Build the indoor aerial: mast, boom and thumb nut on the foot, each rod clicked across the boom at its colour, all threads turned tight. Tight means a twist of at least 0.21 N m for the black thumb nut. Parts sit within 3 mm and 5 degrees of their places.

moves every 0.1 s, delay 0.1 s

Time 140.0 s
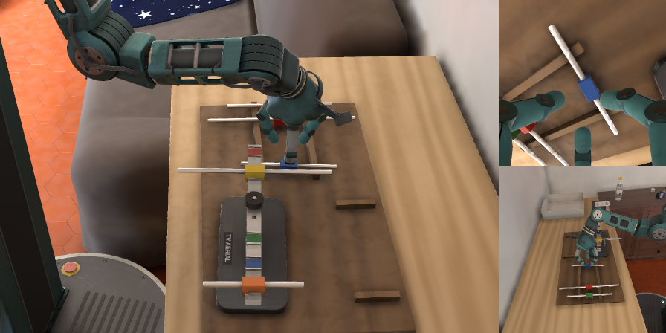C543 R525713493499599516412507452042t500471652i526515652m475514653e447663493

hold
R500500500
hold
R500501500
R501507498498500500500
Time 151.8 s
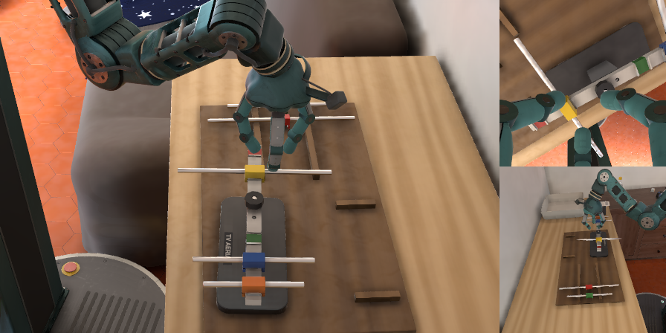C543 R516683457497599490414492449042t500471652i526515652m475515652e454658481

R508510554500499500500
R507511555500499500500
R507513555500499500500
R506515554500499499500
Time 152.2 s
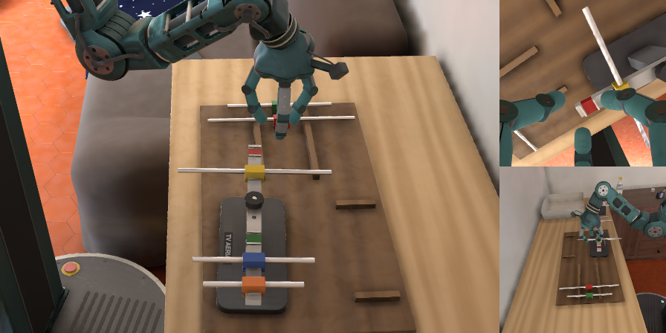C543 R519687480497599489415492448042t500471652i526515652m475515652e451661492

R506516553500499499500
R506517553500499499500
R506519553500498499500
R505523551
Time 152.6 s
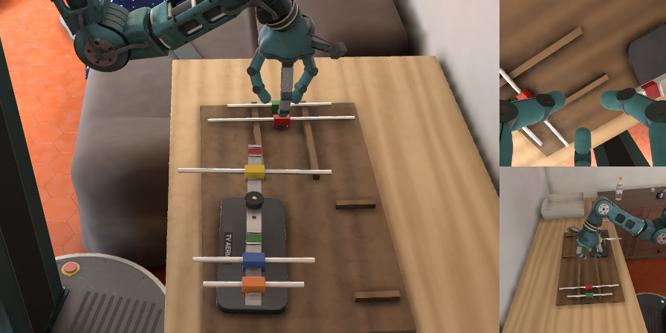C543 R521694503498599488416492447042t500471652i526515652m475515652e448663500

R504527548499499499500
R504533543
R503537537499499498500
R502534524499499498500
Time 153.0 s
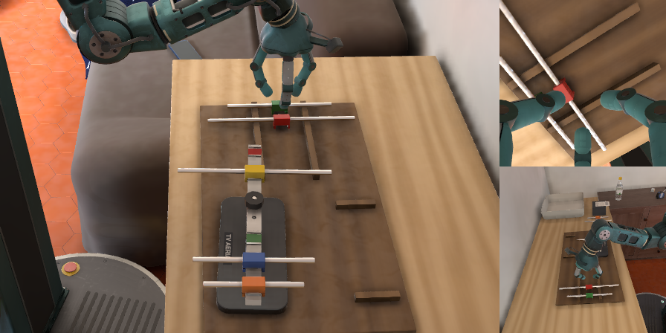C543 R523706522499599487416492446042t500471652i526515652m475515652e446664506

R500528512
R500516504500500499500
hold
hold
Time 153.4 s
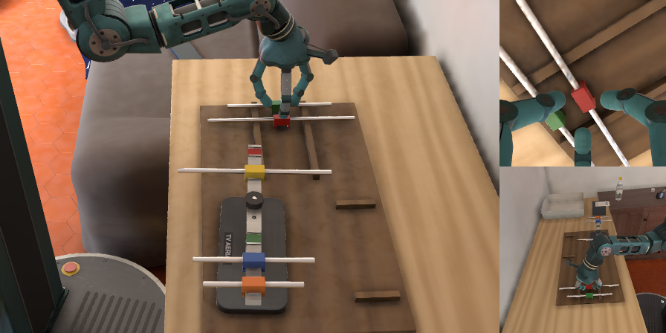C543 R523716527501599485417493445042t500471652i526515652m475515652e444664508

hold
R501507499499500500500
R501515499
R501517500
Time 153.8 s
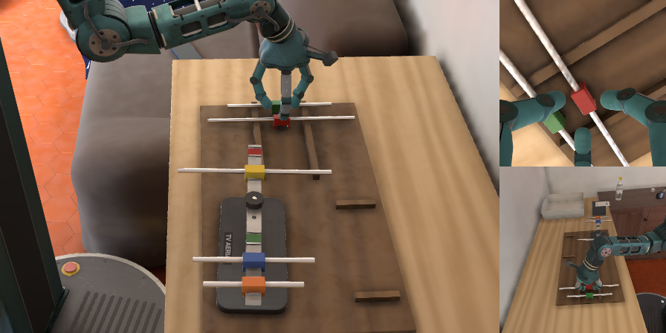C543 R523718527501599485417492445042t500471652i526515652m475515652e444664508

R500514500
R500508500
hold
hold
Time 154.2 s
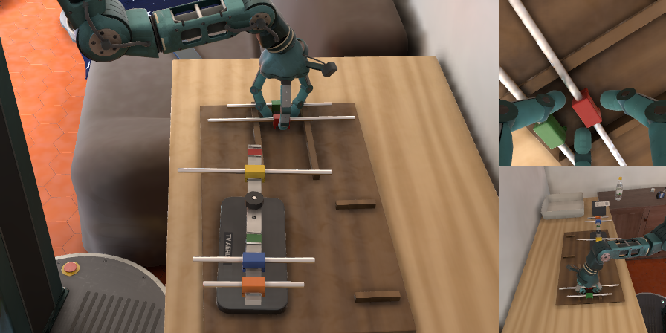C543 R523723527501599484417492445042t500471652i526515652m475515652e444664508

Rt500503500i498499500m502499500
Rt500505500i496498500m504498500
Rt500505500
Rt500505500i496498500m504498500
Rt500505500i496498500m504498500
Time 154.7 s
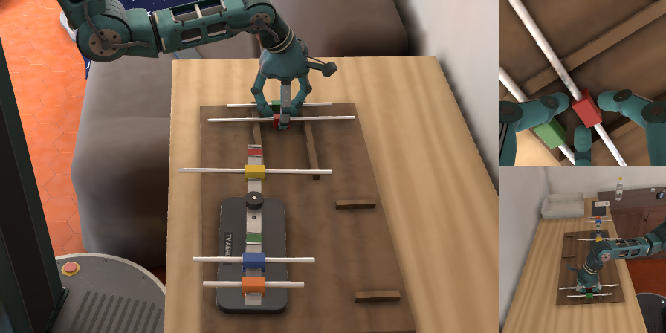C543 R523723527501599484417492445034t500476652i523513652m478513652e444664508

Rt500505500i496498500m504498500
Rt500505500i496498500m504498500
Rt500505500i496498500m504498500
Rt500500499i500500499m504498500
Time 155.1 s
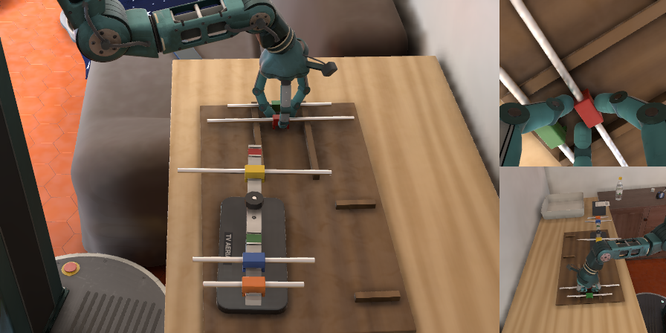C543 R523723527501599484417492445025t500481653i519511653m482511652e444664508

Rt500502499i497498499m502499499
Rt500505497i492496496m505497497
Rt500509497i488493495m508495496
Rt500509496i487492494m509495495
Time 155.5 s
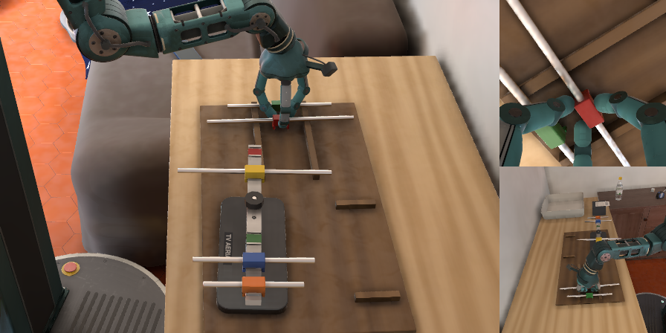C543 R523723527501599484417492445022t500482652i519511652m484509652e444664508

R500498500m507496496
R500496500i488493494m506497497
R500494500t500507497m505498498
R500493500i488492494
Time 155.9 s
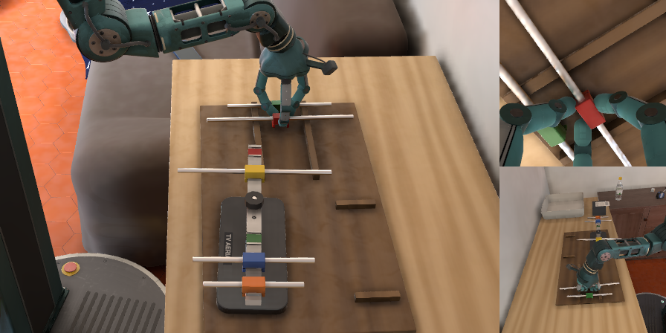C543 R523721527501599485417492445019t500484651i519511652m487508650e444664508

R500495500
hold
Ri488492494m505498498
Ri488492494m505498498
R500498499i488491494m505499498
